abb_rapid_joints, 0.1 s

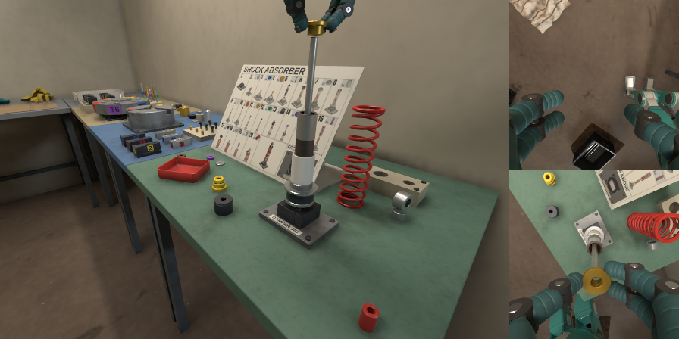R joints 106 101 -77 113 -67 98 -25, 369 -380 326, -2 0 -100, -48 -88 1, 20, tips 0 -19 145, 12 18 146, -12 20 146. L joints 69 119 -50 114 -64 90 -71, 317 464 308, 0 0 -100, 0 -100 0, 60, tips 0 39 145, 12 -38 146, -12 -38 146. Torso joints 471. Base. Head -46 25. Camera 172 -66 275, 63 -65 -42, -72 -70 0
T_ROB_R: MoveAbsJ [106.2,101.2,-76.6,112.6,-67.3,98.3,-24.7], vmax, fine, tool0;
T_ROB_R: g_MoveTo 20.3;
T_ROB_R: Set_thumb [0.0,-18.6,145.1];
T_ROB_R: Set_index [11.5,18.0,146.0];
T_ROB_R: Set_middle [-11.5,19.6,146.1];
T_ROB_L: MoveAbsJ [69.0,119.5,-49.7,114.2,-64.4,90.3,-71.3], vmax, fine, tool0;
T_ROB_L: g_MoveTo 59.6;
T_ROB_L: Set_thumb [0.0,39.0,145.3];
T_ROB_L: Set_index [11.5,-37.7,146.1];
T_ROB_L: Set_middle [-11.5,-37.7,146.1];
Set_torso [471.1];
Set_base [0.0,0.0,0.0];
Set_head [-45.7,24.7];

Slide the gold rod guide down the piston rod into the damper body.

T_ROB_R: MoveAbsJ [105.5,101.3,-76.8,113.1,-67.8,97.4,-24.8], vmax, fine, tool0;
T_ROB_R: g_MoveTo 5.6;
T_ROB_R: Set_thumb [0.0,-7.6,140.8];
T_ROB_R: Set_index [11.5,9.5,143.4];
T_ROB_R: Set_middle [-11.5,9.0,142.3];
T_ROB_L: g_MoveTo 60.0;
T_ROB_L: Set_thumb [0.0,39.3,145.4];
T_ROB_L: Set_index [11.5,-38.0,146.1];
T_ROB_L: Set_middle [-11.5,-38.0,146.1];
Set_base [0.1,-0.1,0.0];
